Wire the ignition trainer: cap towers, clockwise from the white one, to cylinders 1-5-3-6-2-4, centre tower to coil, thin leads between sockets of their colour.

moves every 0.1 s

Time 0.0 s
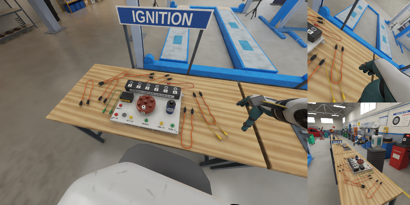C554 R588594301500600500532500595096t515488623i521606624m504606625r487607622l472604602e618586222 E519553

R498498500
hold
R497499501500500501500
R494499502501500503500
R491500503502500506500
R488499504503501509500
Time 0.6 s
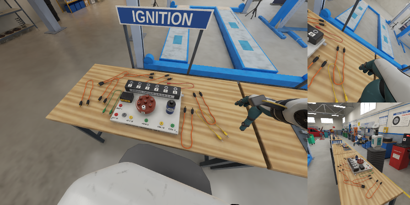C554 R587594302496600501532500595096t515488623i521606624m504606625r487607622l472604602e618586221 E519553

R485499504503501511500
R482499505503502514500
R479498505503502517500
R477496506504503519500
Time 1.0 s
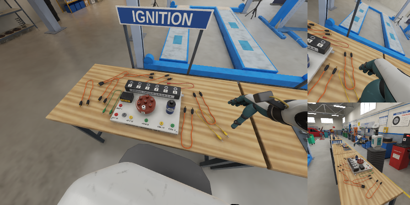C554 R579594304475597506534503594096t515488623i521606624m504606625r487607622l472604602e618587220 E519553

R476493506504504522500
R475490506503505526500
R475487506502506529500
R475484507502508531500
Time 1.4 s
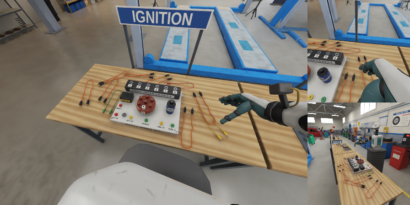C554 R568590307442581513538512592096t515488623i521606624m504606625r487607622l472604602e618586216 E519553

R477480508501510534500
R482475509499511537500
R488472510498513539500
R494469512497514542500
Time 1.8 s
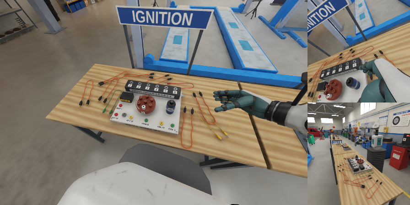C554 R560580310415547523540531586096t515488623i521606624m504606625r487607622l472604602e618585211 E519553

R502468515495516544500
R512468517494517545500
R522470518493518547500
R533474520492520548500
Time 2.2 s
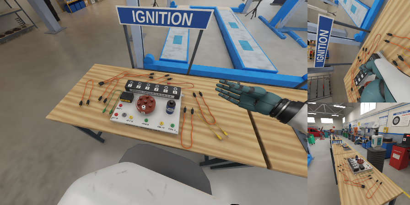C554 R564563318413483546526565571096t515488623i521606624m504606625r487607622l472604602e617584206 E519553

R544480520492522550500
R553487519492523550500
R561497518491524550500
R567506514491525550500
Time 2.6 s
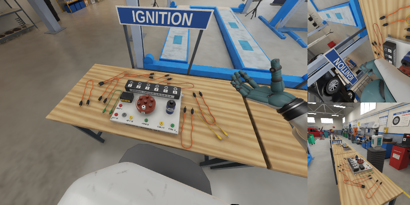C554 R589557327463443574491581558096t515488623i521606624m504606625r487607622l472604602e618581201 E519553

R571516509492527549500
R574526503493529547500
R580531496496531546500
R593528489500535545500
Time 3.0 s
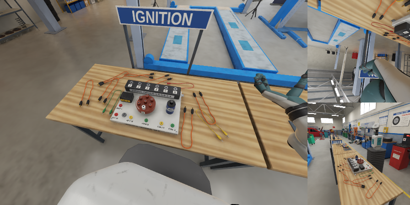C554 R620565329527448581463572559096t515488623i521606624m504606625r487607622l472604602e618578198 E519553

R607518481506538543500
R613510471512540541500
R609511461515541538500
R595516454516539535500
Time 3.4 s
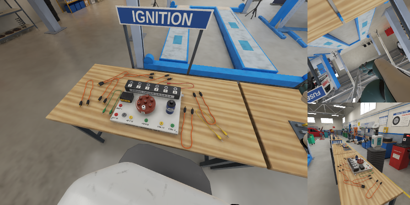C554 R674576315592484536471536589096t515488623i521606624m504606625r487607622l472604602e618579200 E519553

R581523450517537534500
R565526450517535531500
R551529451517533529500
R539531454516531527500
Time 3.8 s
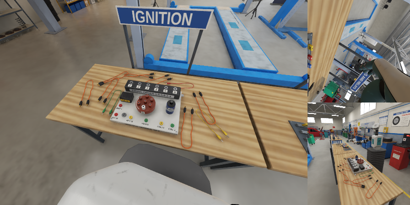C554 R704590292595528488511507599096t515488623i521606624m504606625r487607622l472604602e617583205 E519553

R528531459515528525500
R518530465514525522500
R511528470512522520500
R506525475510520518500
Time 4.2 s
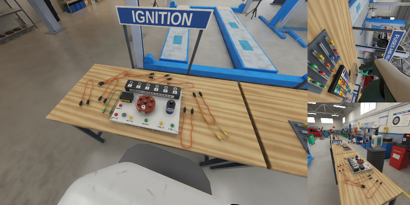C554 R712606275569563465547498588096t515488623i521606624m504606625r487607622l472604602e617585210 E519553

R502521480509517515500
R499518484508514513500
R498514488506510510500
R497509492504508507500
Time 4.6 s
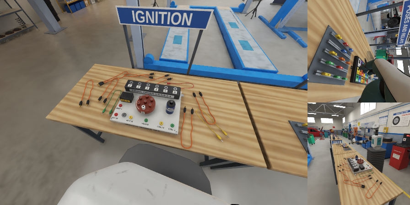C554 R712614268549578460563500577096t515488623i521606624m504606625r487607622l472604602e617586213 E519553

R497505495502505505500
R498501497501503502500
hold
R498498499500500500500
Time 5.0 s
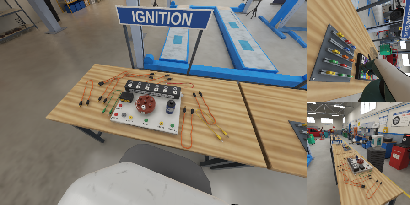C554 R712617266541582460568501573096t515488623i521606624m504606625r487607622l472604602e617586214 E519553

hold
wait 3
R497496499
hold
hold
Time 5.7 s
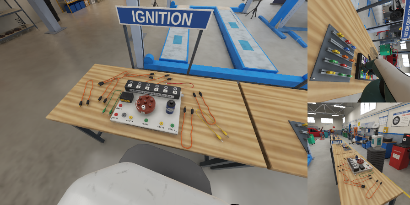C554 R711617266541582460568502573096t515488623i521606624m504606625r487607622l472604602e617586213 E519553

R498498500
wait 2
Rm500499500
Ri498500500m500485500r500492501l500499501
Ri496500500m500453485r500462496l502480507
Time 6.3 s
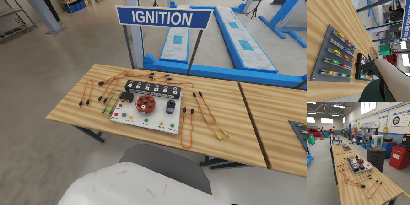C554 R711617266541582460568501573096t515488623i521606624m504603625r487605622l472604602e617586213 E519553

Ri495500500m501444465r502437471l505448499
Rm502457453r502445450l507437471
Ri498500500m502481463r502472451l505457452
Rr501495472
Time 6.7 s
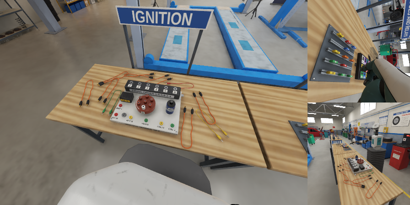C554 R711617266541582460568501573072t515488623i516604624m506545580r490540577l479538579e617586213 E519553

Rl501500484
Rr500501497l501500498
R498502500t500511501i500489501r500500498l500501497
R496509502l500501497
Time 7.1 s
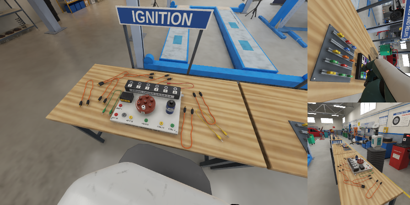C554 R711618267541582460568501573063t515493624i516599625m506543575r490540567l479539561e617586213 E519553

R495516503t500514501i500487501
R495520504t500512500i500487500
R495521505500500499500t500513500i500487500
R495519504t500513500i500488500
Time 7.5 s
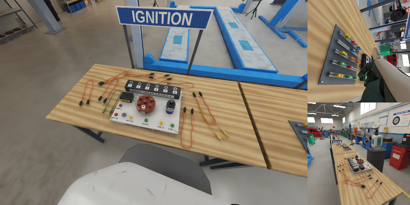C554 R710627268542582460568501573039t515509624i516583625m506543575r490540566l479539560e614592216 E519553

R496513502t500512500i500488500
R497505501t500510500i499488500
R498499500t500509500i500495500
Rt500507500i500495500
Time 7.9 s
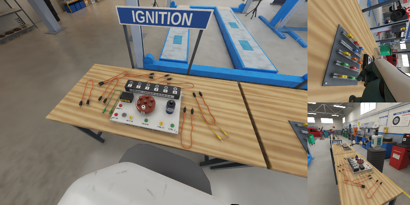C554 R709630269542582460568501573023t515520624i515572625m506543574r490540566l479539560e613594217 E519553

Rt500501499i500495499l500500499
Rt500501500i500498500 B500500502
Rt500506499i500494499m500500499 B498502510
Rt500501500i500500501m500501500 B496504524
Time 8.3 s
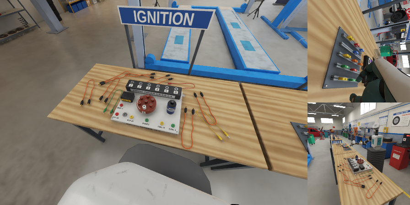C554 R709630269542582460568501573017t515524624i515568625m506543574r490540566l478539559e613594217 E519553

Rt500506499i500494499m500500499 B494506538
Rt500499500i500502500m500500501 B493507550
Rt500499501 B491509560
B489510568
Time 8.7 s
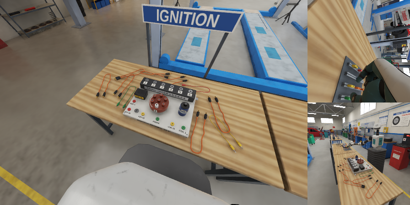C554 R709630269542582460568501573014t515526624i516567625m506543574r490540566l478539559e613594217 E519553

B488511573
B488511576
B488511574
B489511570
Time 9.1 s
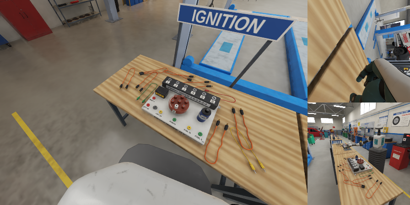C554 R709630269542581460568501573016t515525625i516568625m506543575r490540566l478539559e614594214 E519553

B490510565
B492508556
B493507545
B495505532
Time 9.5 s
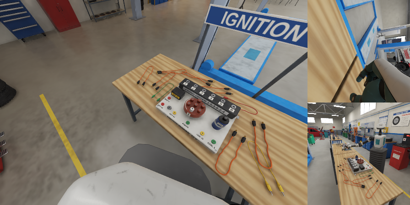C554 R709630269542581460568501573016t515525625i516568625m506543575r490540566l478539559e613594216 E519553

B497503518
B499501509
B502500511
B504501523
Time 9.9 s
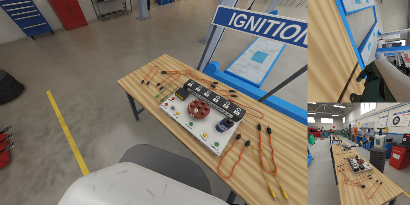C554 R709630269542582460568501573016t515525625i516568625m506543575r490540566l478539559e613594218 E519553

B506502538
B507503550
B508503560
B510504568
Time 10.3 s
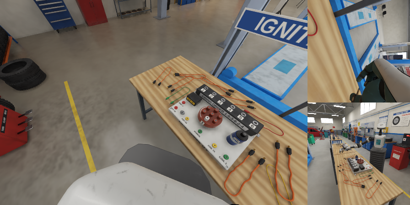C554 R709630269542582460568501573016t515525625i516568625m506543575r490540566l478539559e613594213 E519553

B511504573
B511504575
B510504575
B510504573
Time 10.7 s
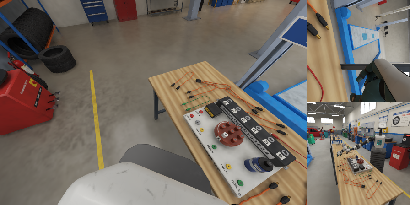C554 R709630269542582460568501573016t515525625i516568625m506543575r490540566l478539559e612594213 E519553

B509504567
B508503558
B507502548
B505502535
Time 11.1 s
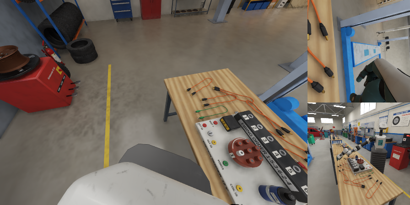C554 R709630269542581460568501573016t515525625i516568625m506543575r490540566l478539559e613594215 E519553

B503501521
B501500508
hold
hold
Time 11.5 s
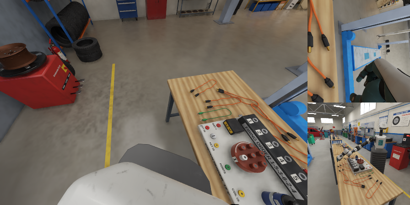C554 R709630269542582460568501573016t515525625i516568625m506543575r490540566l478539559e613594217 E519553

hold
hold
E498500
E483501
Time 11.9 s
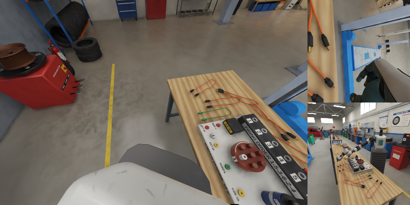C554 R709630269542582460568501573016t515525625i516568625m506543575r490540566l478539559e613594217 E519553

E456501
E422502
E391503
E367504
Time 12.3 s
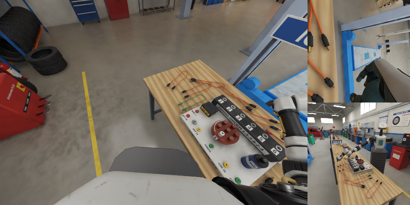C555 R685629337553582476540501592016t515525625i516568625m506543575r490540566l478539559e612594256 E499553

E353505
E349505
E357505
E376504
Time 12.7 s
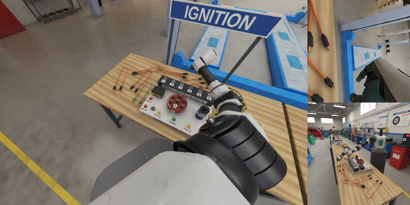C556 R588629426557582512478501598016t515525625i516568625m506543575r490540566l478539559e577593317 E463555

E405503
E440502
hold
hold
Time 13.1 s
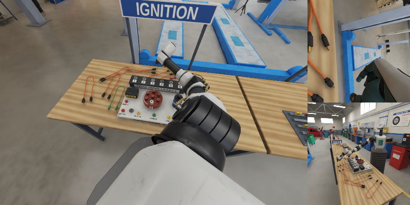C556 R534629443552582526453501588016t515525625i516568625m506543575r490540566l478539559e552593335 E448555

hold
hold
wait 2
R499509500
R498521502
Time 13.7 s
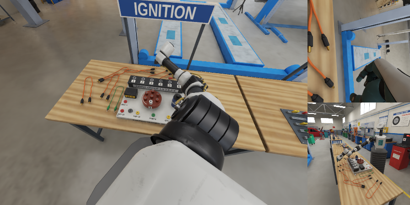C556 R533629443551581527453501588016t515525625i516568625m506543575r490540566l478539559e550594335 E448555

R498529502
R500529501501500501500
R501525499
R501518499
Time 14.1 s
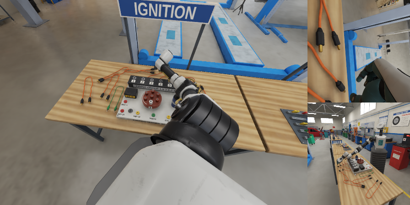C556 R532643444551582527453500588016t515525625i516568625m506543575r490540566l478539559e544599334 E448555

R501509499
hold
hold
hold
R502503498
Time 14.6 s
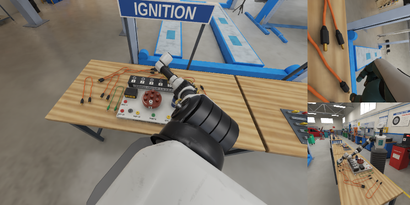C556 R533646444551582527453500588016t515525625i516568625m506543575r490540566l478539559e542600333 E448555

R503509499
R502511499
R501509500
R501507499
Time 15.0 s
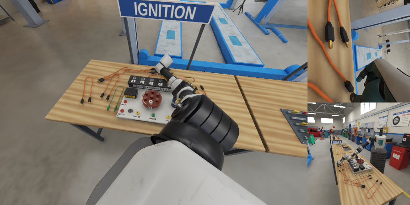C556 R534651445551582527453500588016t515525625i516568625m506543575r490540566l478539559e540601333 E448555

R501505498
hold
R500499499
hold
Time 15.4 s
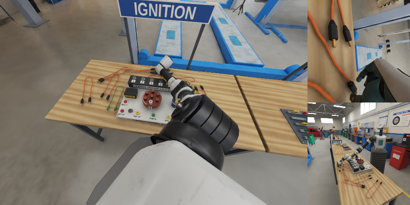C556 R534653445551582527453500588016t515525625i516568625m506543575r490540566l478539559e538601333 E448555

hold
hold
R500498498
R500500498
R500501498
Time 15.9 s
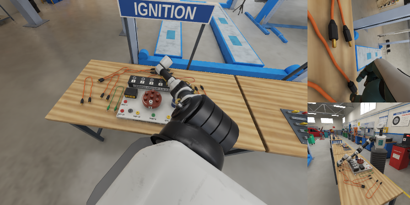C556 R534653445551582527453500588016t515525625i516568625m506543575r490540566l478539559e538601333 E448555

R500501498
R500500498
R500500498
R500500498
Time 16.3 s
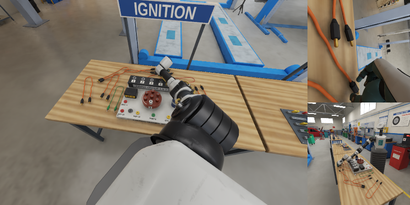C556 R534655445551582527453500588016t515525625i516568625m506543575r490540566l478539559e537602333 E448555

R500501498
R500501498
R500501498
R500501498
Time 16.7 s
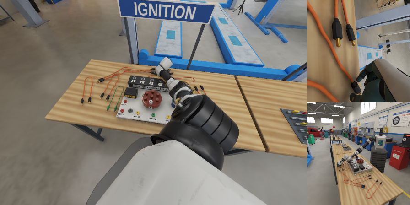C556 R534656445551582527453500588016t515525625i516568625m506543575r490540566l478539559e536602333 E448555

R500500498
R500500498
R500501498
R500497498
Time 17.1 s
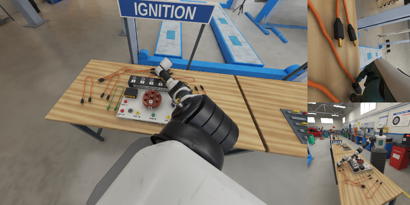C556 R534657445551582527453500588017t514524625i516568625m506543575r490540566l478539559e536602334 E448555

Ri499501501
hold
hold
hold
hold
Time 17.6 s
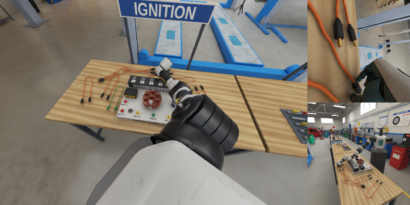C556 R534657445551582527453500588017t515525625i515570626m506543575r490540566l478539559e536602333 E448555

R501497499500501500500i500499499
R502496500
R502498500500501500500
R502499500
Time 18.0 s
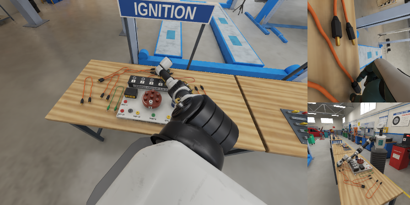C556 R534657446551582526454500589017t515525625i515569625m506543575r490540566l478539559e535601334 E448555

hold
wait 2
R500499498t500506499i500496500
R500500498t500506500
hold
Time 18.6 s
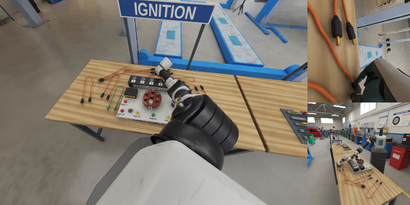C556 R535657446551582526454500589012t514528624i515567625m506543575r490540566l478539559e534601335 E448555

Rt501504500i501495500
Rt501505500
Rt501506500i500495500
Rt501505500i501494500
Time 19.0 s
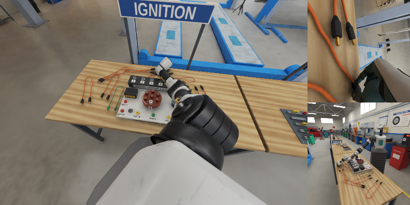C556 R534657446551582527454500589007t514532625i515565626m506543575r490540566l478539559e534601335 E448555

Rt501506500i501494500
Rt501501500i501493500
Rt501510496i502488496m500500499r500500499
Rt503520492i504479492m500500497r500500497l501500497
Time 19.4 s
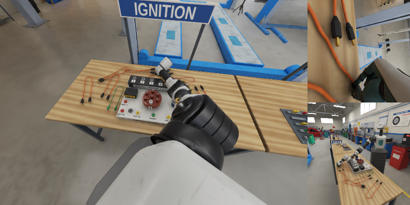C556 R534657446551582527454500589004t514534625i515563627m506543575r490540566l478539559e534601335 E448555

Rt503529487i505473487
R501500497t503527489m500500497r500500497
Ri504472488m500500497r500500497l501501498
Rm500500497l501501498
